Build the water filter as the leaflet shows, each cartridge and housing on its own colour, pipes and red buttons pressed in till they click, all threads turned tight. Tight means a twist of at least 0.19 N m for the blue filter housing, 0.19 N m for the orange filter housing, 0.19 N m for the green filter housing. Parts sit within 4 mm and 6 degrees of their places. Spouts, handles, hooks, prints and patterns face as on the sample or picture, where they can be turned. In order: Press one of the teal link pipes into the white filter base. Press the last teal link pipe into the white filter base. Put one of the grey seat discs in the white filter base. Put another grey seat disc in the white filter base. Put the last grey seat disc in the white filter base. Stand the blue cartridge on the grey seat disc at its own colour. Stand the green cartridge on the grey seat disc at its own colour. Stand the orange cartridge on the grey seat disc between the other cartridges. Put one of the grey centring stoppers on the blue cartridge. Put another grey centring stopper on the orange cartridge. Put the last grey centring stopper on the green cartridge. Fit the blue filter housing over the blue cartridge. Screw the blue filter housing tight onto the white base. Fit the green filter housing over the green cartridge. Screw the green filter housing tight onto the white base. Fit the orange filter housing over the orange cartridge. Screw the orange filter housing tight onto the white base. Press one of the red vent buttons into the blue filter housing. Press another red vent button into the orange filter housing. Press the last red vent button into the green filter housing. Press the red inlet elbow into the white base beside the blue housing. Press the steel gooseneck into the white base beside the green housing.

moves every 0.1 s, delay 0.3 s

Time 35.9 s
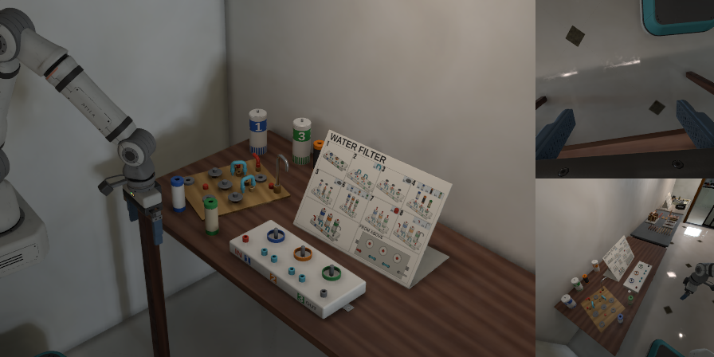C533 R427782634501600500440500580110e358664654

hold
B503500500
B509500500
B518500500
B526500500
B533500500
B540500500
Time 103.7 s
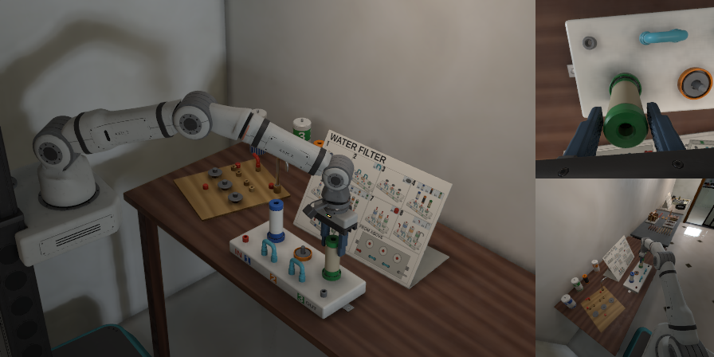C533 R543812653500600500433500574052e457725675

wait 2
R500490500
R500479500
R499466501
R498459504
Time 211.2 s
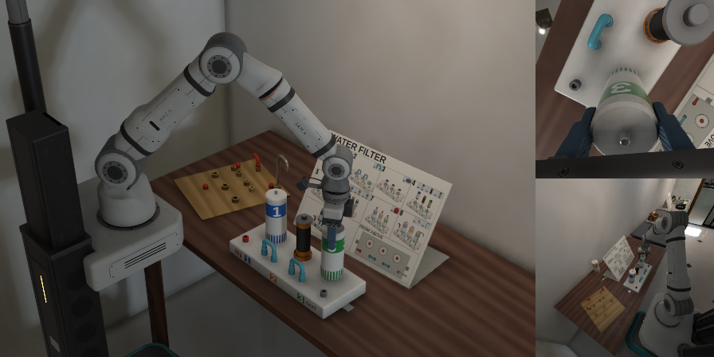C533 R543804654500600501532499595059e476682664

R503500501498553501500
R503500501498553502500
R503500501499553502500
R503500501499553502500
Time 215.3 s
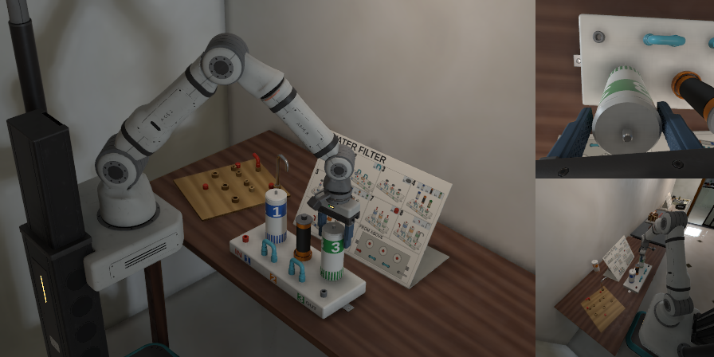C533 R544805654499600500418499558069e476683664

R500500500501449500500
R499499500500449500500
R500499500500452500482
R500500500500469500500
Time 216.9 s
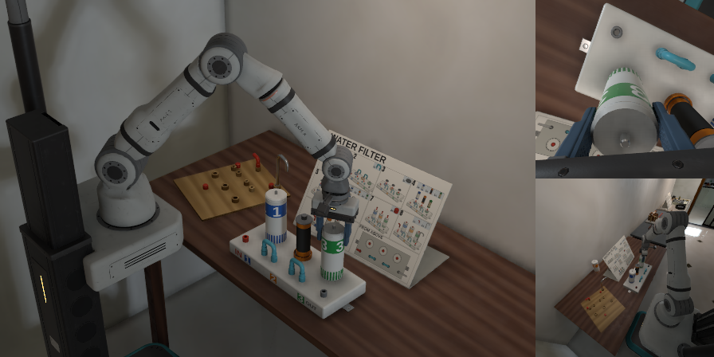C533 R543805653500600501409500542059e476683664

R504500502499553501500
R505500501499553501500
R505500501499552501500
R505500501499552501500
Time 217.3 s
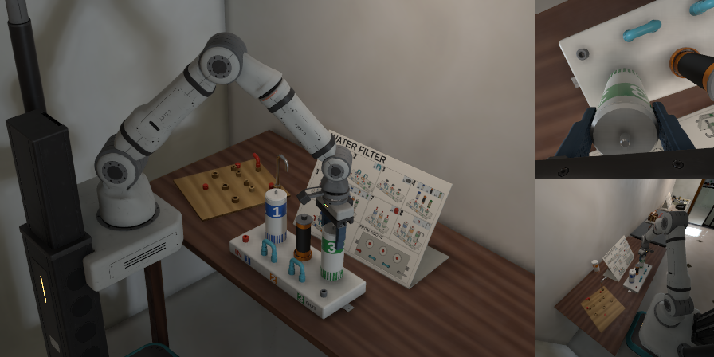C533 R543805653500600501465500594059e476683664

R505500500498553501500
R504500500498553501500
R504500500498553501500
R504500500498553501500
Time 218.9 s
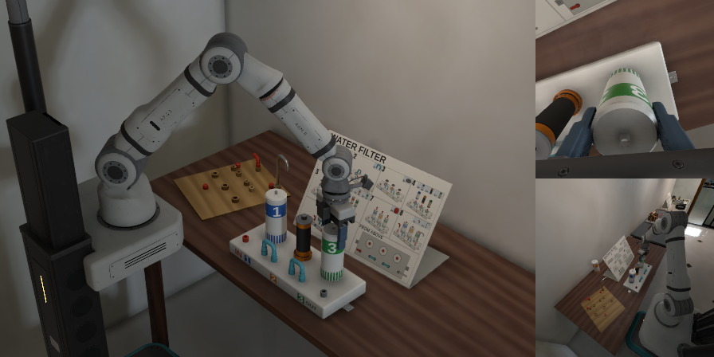C533 R544805654501600500538500408059e476683664

hold
R501500501500502502510
R501500501500499502500
R501500501500481502500
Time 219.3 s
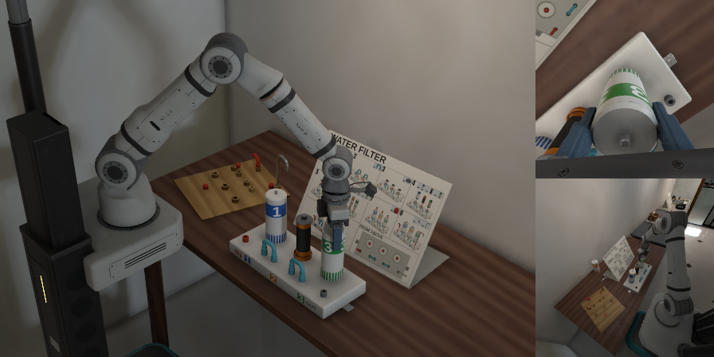C533 R544805654501600500512500401059e476683664

R501500501500461502500
R500500500501451501500
R499499499501448501500
R499500499500448501500
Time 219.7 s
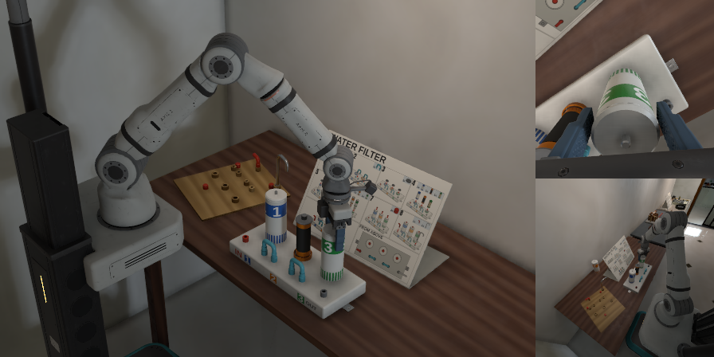C533 R544805654500600500531500405069e476683664

R500500501500449500500
R500500501501449500500
R500499500501448500500
R500500499501448500500
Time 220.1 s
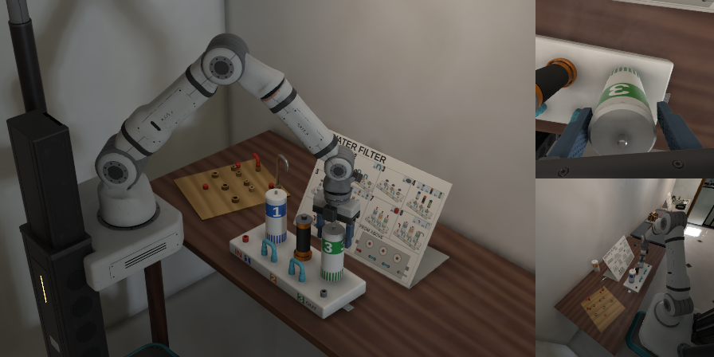C533 R544805654500600500589500454069e477683664

R500500500500449500500
R500500500500449501500
R500499500501448501500
R500500500501448500500
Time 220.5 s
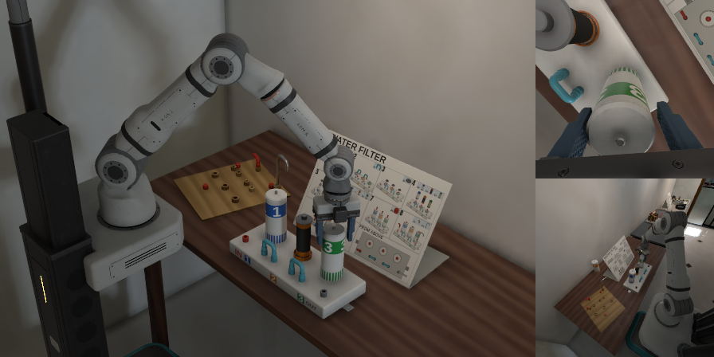C533 R544805654500600500596500529069e476683664

R500500500501449500500
R500500500500449500500
R500500500500449500500
R500500500501449500500
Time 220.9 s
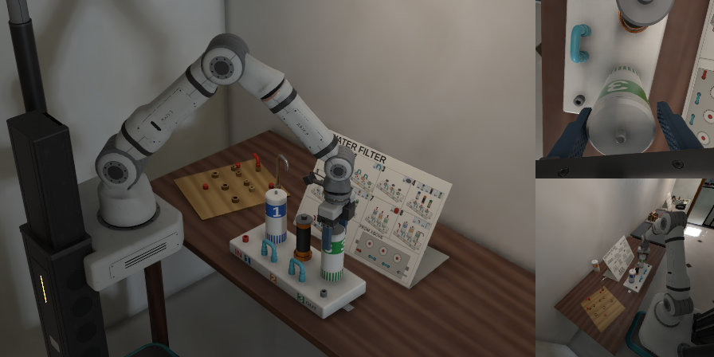C533 R544805654500600500548500588069e477683664

R500499500501448500500
R500500500500448500500
R499500500500449500500
R499500500501449500500
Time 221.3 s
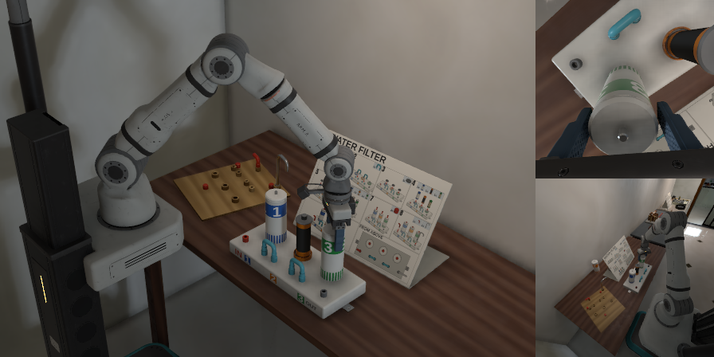C533 R544805654500600500473500596069e477683664

R500499499501448500500
R500499500500448500500
R500500500500449500500
R500500500501449500500
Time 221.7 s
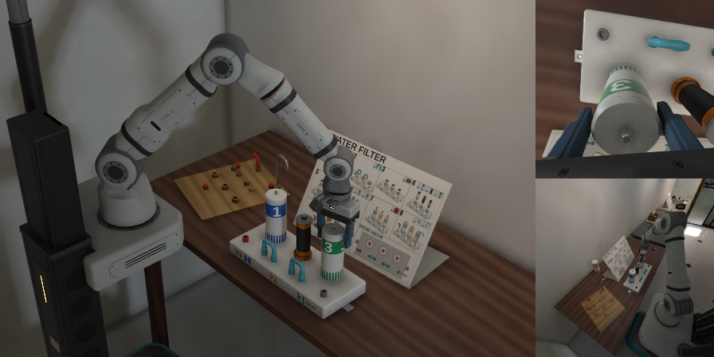C533 R544805654500600500413500550069e476683664

R500500500501448500500
R500500500500448500500
R500500500500452500482
R500500500500469500500
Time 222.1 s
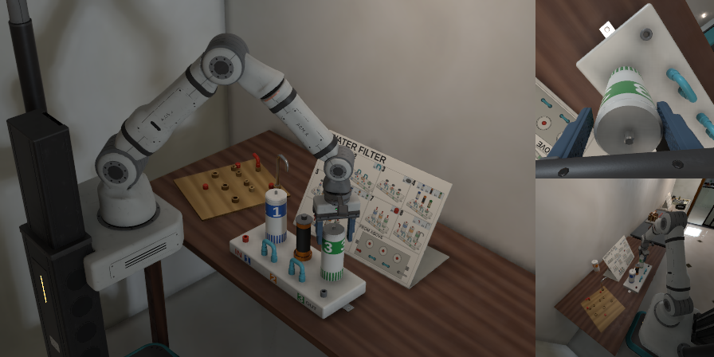C533 R544805654500600501403500474069e476683664

R500500500500492500500
R500500500500520500500
R502500502500543500500
R502500502499553500500
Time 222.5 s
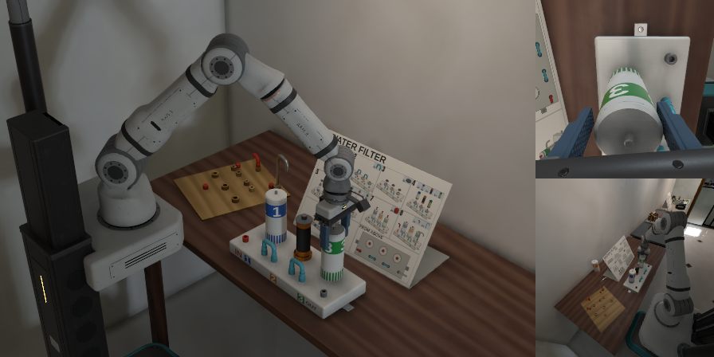C533 R544805654500600500432500427064e477683664

R502500502499556500500
R503500502499556500500
R503500502499555500500
R503500502499555500500
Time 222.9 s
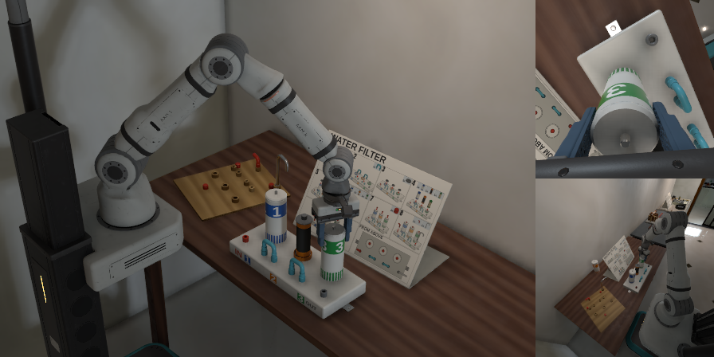C533 R543805653500600500402500479059e476683664

R503500502499556500500
R504500502499556501500
R504500502499556501500
R504500502499556501500
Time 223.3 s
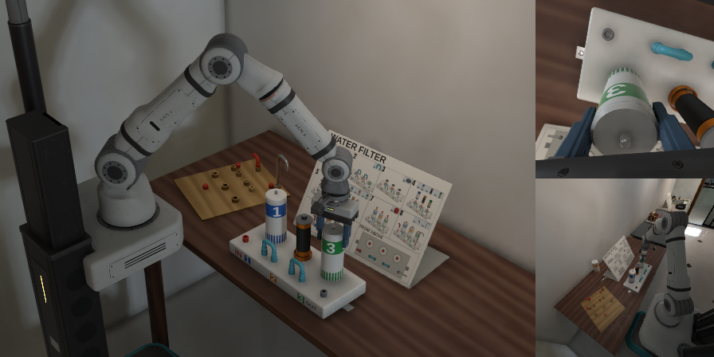C533 R543806653500600501418500557059e476683664

R504500502499555500500
R505500501499555500500
R505500501499556500500
R505500500498556500500
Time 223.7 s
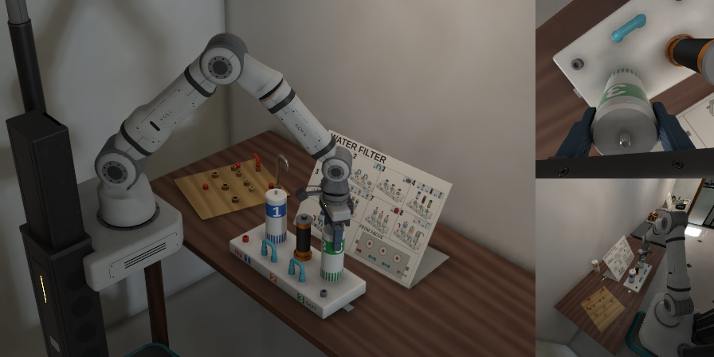C533 R543806654500600501486499599059e476683664

R504500500498555501500
R504500500498555501500
R504500500498556501500
R504500499498556501500
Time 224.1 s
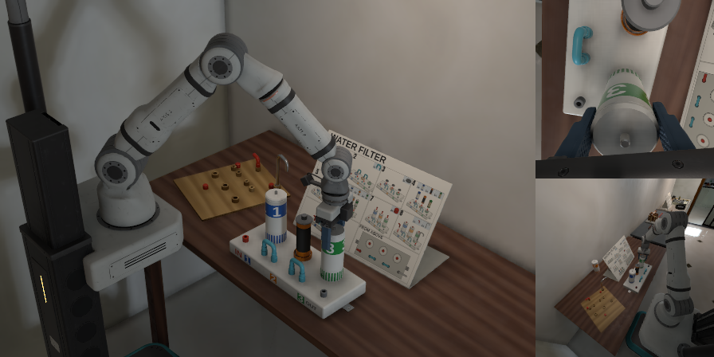C533 R543806654500600501563499578059e476683664

R503500499498555501500
R503500499498555502500
R503500499499556502500
R502500499499557502500
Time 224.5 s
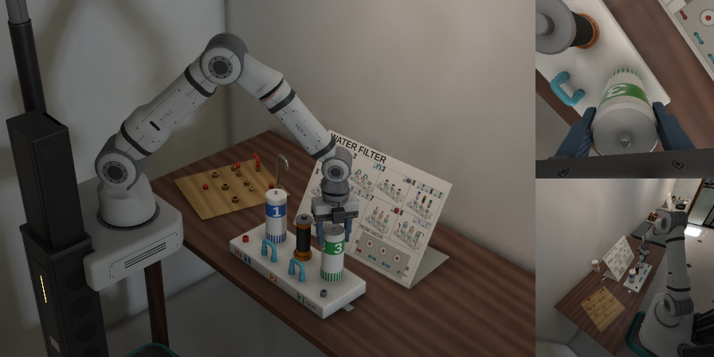C533 R543806654501600501600499508059e476683664

R502500500499555501500
R502500501499537501500
R502500500500517501500
hold
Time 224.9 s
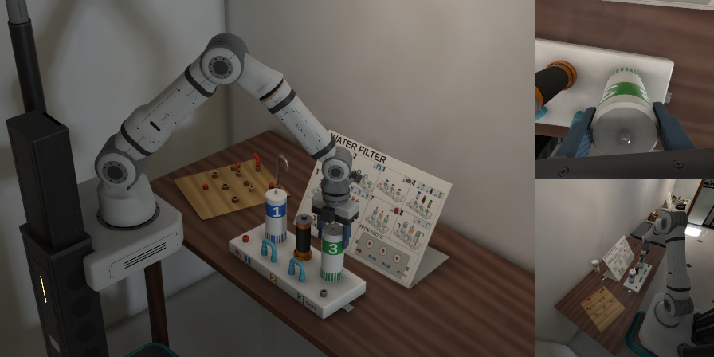C533 R543806654501600500576499435059e476683664

hold
R500500499501504500521
hold
R500500499500503501500
hold
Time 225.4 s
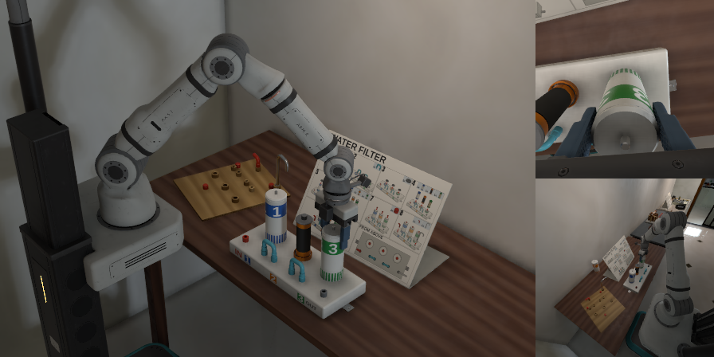C533 R544806654500600500562500421059e477683664

hold
hold
hold
hold
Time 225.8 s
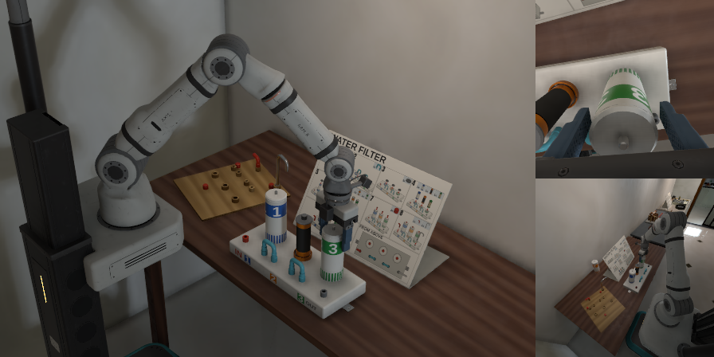C533 R544806654499600500560500420079e477684664

R500490500
R500478500
R500465500
R500457502
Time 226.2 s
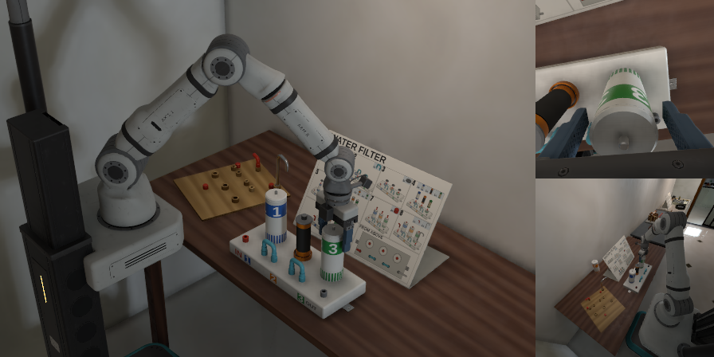C533 R544806654499600500560500420080e477684664

R502457508500497500500
R504463516500494500500
R508475529500489500500
R511484542500485500500
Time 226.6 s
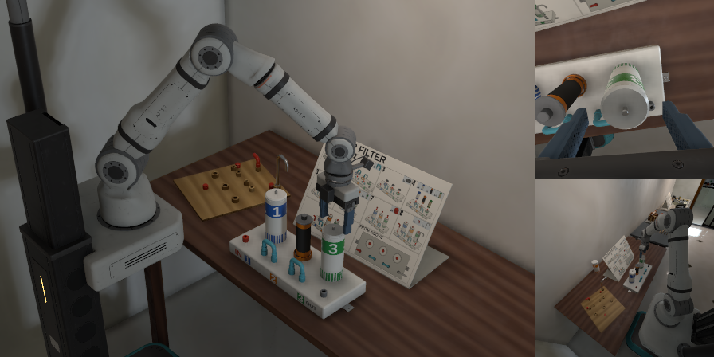C533 R544790655500600500560500420080e470678665

R512489549500483500500
R512491550501482500500
R512492550501482500500
R512491550501482500500
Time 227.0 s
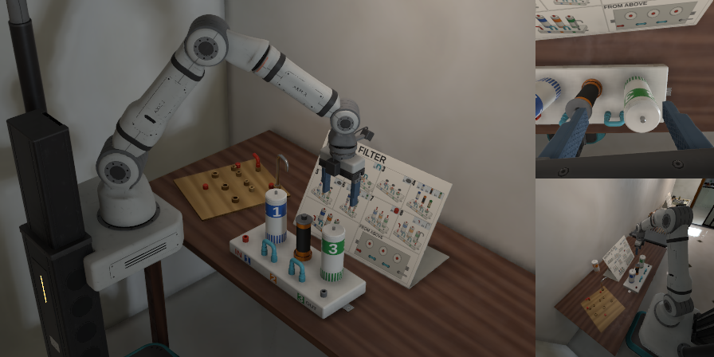C533 R548779669500600500574500432080e467675671

R512491551500482500500
R512491550500482500500
R513491550501482500500
R513492550501482500500
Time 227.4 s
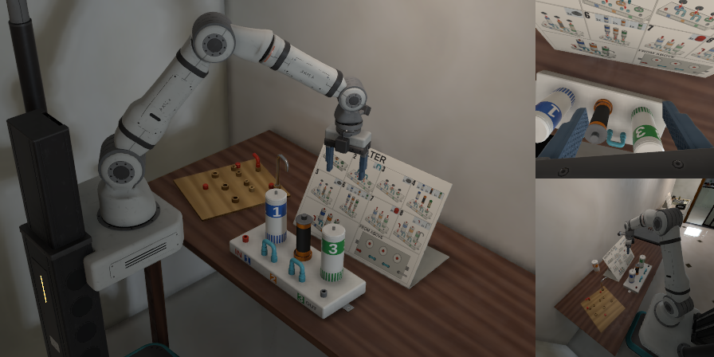C533 R553775691500600500589500455080e469677680

R512492550501482500500
R512493550500482500500
R512495550500482500500
R513496551501482500500
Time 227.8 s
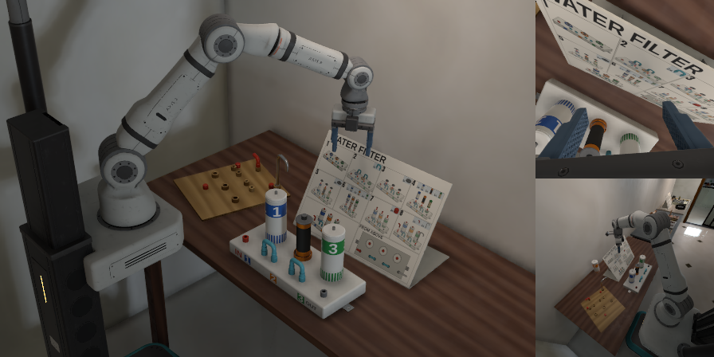C533 R559772713500600500598500481080e473681690

R513496550501482500500
R512498549501482500500
R511507547500483500500
R510517543500485500500
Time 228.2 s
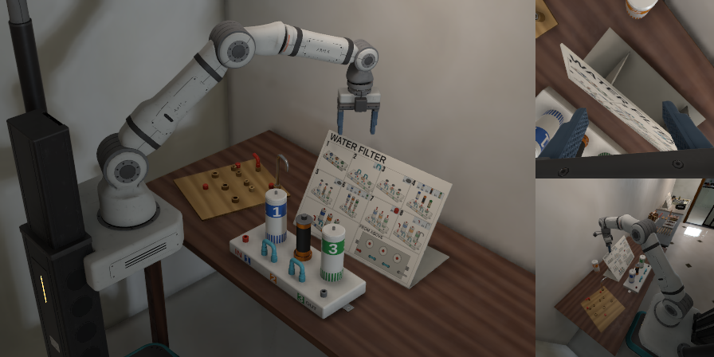C533 R564769736499600500600501509080e479690701

R509530536501487500500
R508539530501489499500
R507543527501491499500
R506541524500492500500
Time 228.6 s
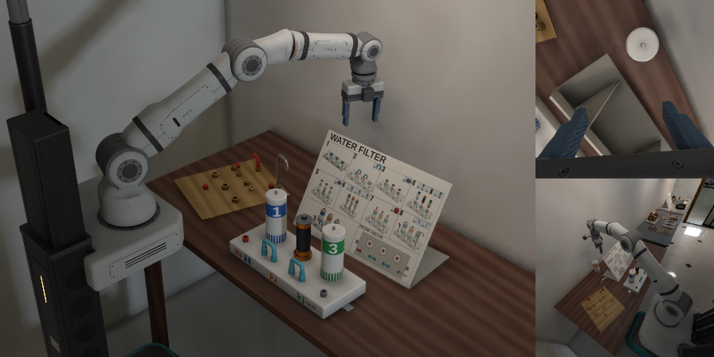C533 R569774755499600500594501533080e485704713

R505533518500493500500
R503523512500495500500
R501510506
R500503502
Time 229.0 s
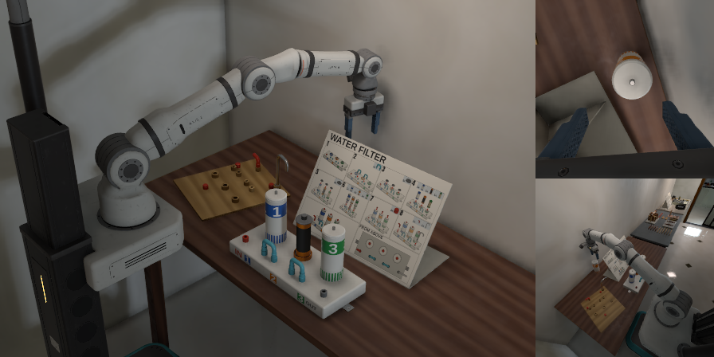C533 R572792766499600500589501546080e491722721

hold
hold
hold
hold
R500502500501495500500
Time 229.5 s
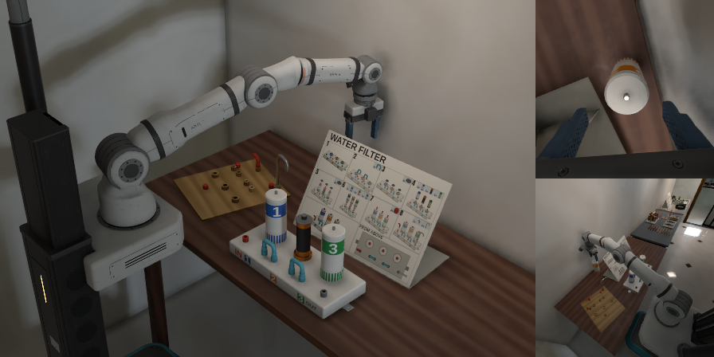C533 R572796769499600500588501548080e492729723

R500506501501490500500
R500507502500488499500
R500507503500488499500
R499507503500489500500
R499509502500490500500
